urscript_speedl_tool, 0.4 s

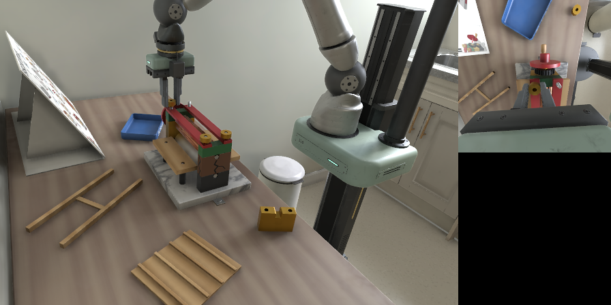R -126 332 817, 0 100 0, 83 0 56, 23. Base. Camera 506, 4 50 86, 100 -8 0

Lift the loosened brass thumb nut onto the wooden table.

speedl(in_tool([0.000, -0.001, -0.017, 0.00, 0.00, -0.02]), a=5)
rq_move(255)
set_base([0.000, 0.000, 0.000])
